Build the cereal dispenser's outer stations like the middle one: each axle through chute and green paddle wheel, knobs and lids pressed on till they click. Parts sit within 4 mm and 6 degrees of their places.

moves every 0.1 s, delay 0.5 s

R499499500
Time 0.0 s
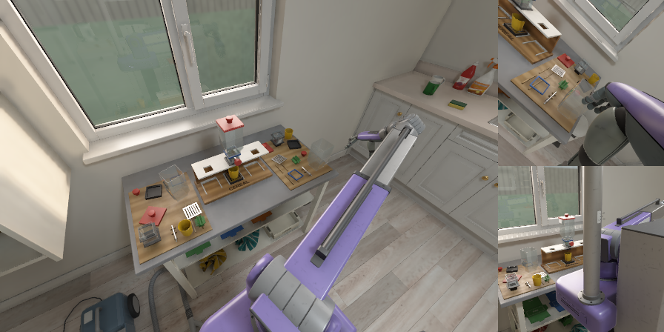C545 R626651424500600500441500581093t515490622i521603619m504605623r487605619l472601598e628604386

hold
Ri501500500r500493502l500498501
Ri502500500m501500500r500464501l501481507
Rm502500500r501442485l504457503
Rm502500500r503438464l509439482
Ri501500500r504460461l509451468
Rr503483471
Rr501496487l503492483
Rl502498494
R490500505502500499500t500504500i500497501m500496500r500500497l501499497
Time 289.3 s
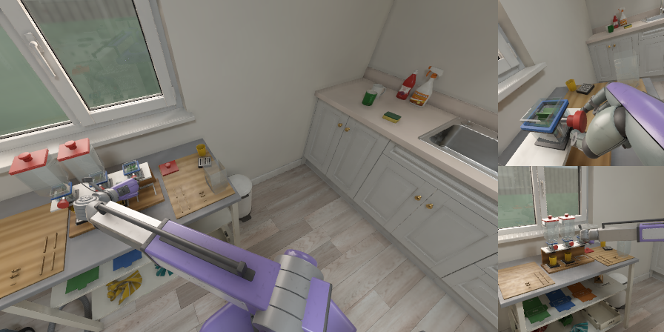C545 R370668393461557573588500547008t514536621i515585623m507532570r492528564l482531556e389640332

R542511512498503498500m500501502r500501503l500501504
R544512527498504498500i500497501r500501502
R541513536498505498500m500500501l500501502
R540512540498506499500i500497501l500501502
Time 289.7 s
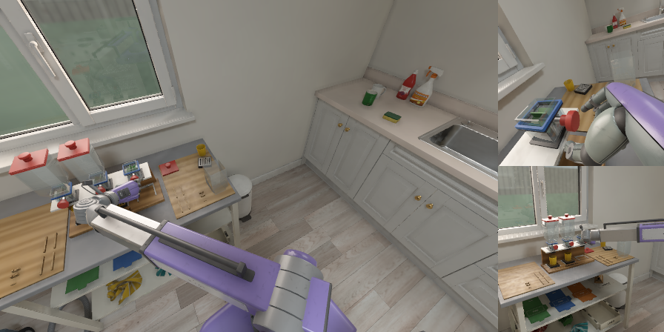C545 R373669389461557573588500547030t515518622i515589622m506535583r492530573l482531565e391640329

R540509542499506500500i500497500
R540506543499506500500i500497500
R540503543499505500500i500497500
R537501540499505501500
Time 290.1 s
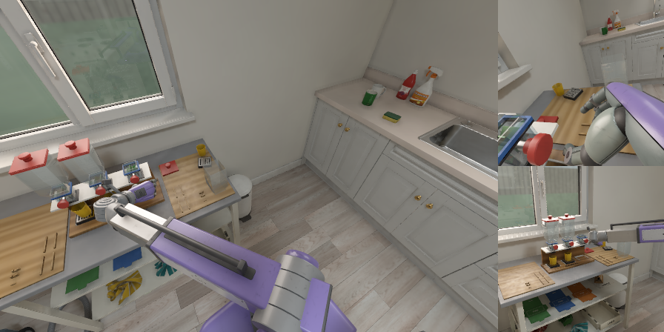C545 R390674397466560573590498543031t515515622i515585623m506536586r491531578l482532569e405643335

R531498533500504502500
R523497524
R513497513
hold
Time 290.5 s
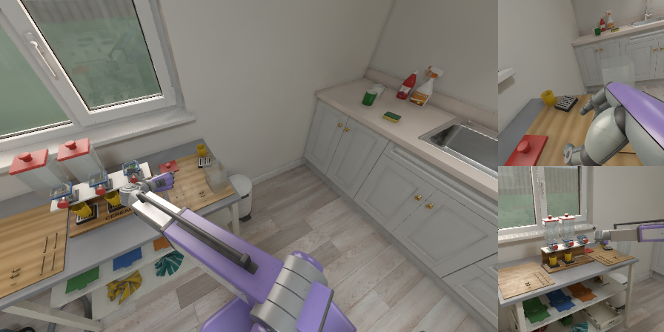C545 R405677414472561574593499536029t515515622i515582623m506536587r491532579l482532570e415645350

hold
hold
hold
B501501500
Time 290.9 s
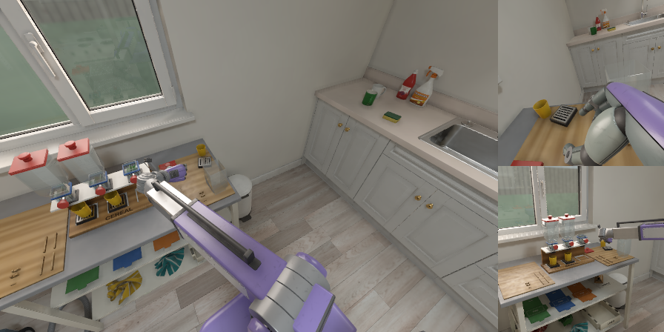C545 R414677424473561575594501533029t515515622i516581623m506536587r491532579l482532570e421644359

B508506500
B520514500
B532523500
B539527499
R499500500500501500500 B539527499
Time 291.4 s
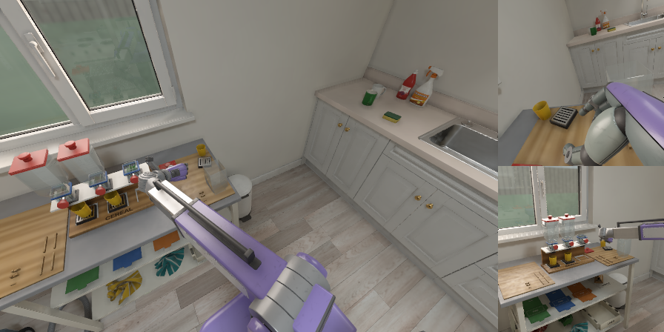C545 R414677424473561575594500533029t515515622i516581623m506536587r491532579l482532570e421644359

B530521500
B516512500
hold
hold
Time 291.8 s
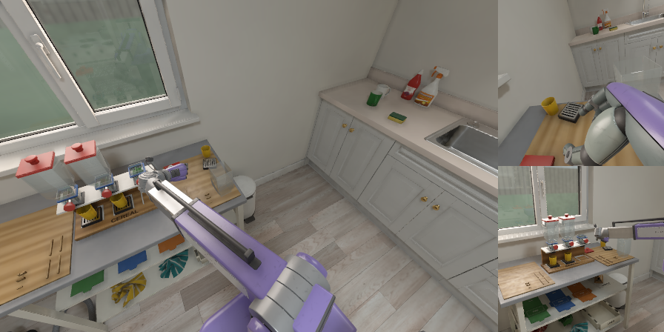C545 R406678427474561575594501533029t515515622i516581623m506536587r491532579l482532570e413646363

hold
hold
hold
hold
